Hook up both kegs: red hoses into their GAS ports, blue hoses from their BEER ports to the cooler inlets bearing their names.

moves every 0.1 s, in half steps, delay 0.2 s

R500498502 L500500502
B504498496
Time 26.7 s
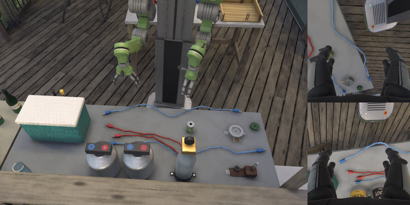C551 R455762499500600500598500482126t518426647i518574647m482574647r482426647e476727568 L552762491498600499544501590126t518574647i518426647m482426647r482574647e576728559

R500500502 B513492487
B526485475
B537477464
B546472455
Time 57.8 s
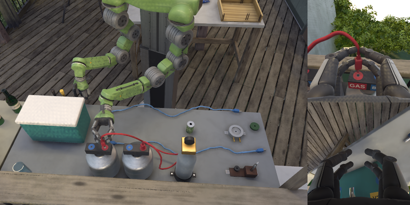C551 R381789493485598484580502440030t518477647i518522647m482522647r482478647e440753555 L438735385502499400400501498003t518509644i518489644m482485645r482514645e499743492

L501510502
L503510501
L503510501
L503510501
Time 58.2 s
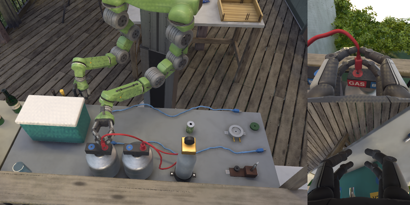C551 R381789493485598484580502440030t518477647i518522647m482522647r482478647e440753555 L438738385502499400400501498003t518509644i518489644m482485645r482514645e499744492

L503510501
L503514501
L503516501
L503520501
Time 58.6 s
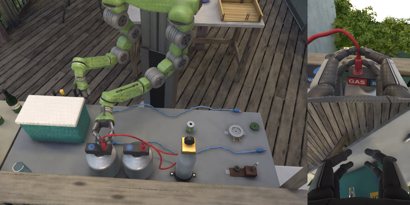C551 R381789493485598484580502440030t518477647i518522647m482522647r482478647e440753555 L438739385502498400400501498003t518509644i518489644m482485645r482514645e499744492

L502520499
L502520499
L503522501
L503526501
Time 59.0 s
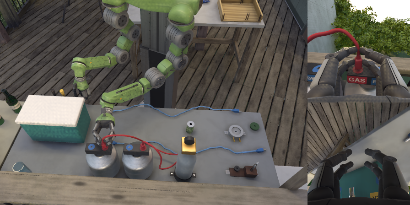C551 R381789493485598484580502440030t518477647i518522647m482522647r482478647e440753555 L438741385502498400400501498003t518509644i518489644m482485645r482514645e499745492

L502530499
L502536499
L504540498
L504542498
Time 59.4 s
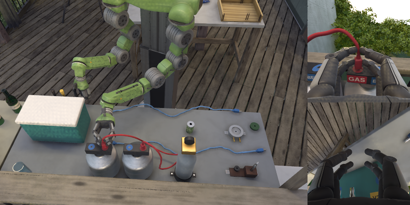C551 R381789493485598484580502440030t518477647i518522647m482522647r482478647e440753555 L438741385502497400400500498003t518509644i518489644m482485645r482514645e499745492

L504548498
L502552499
L501556497
L503560496
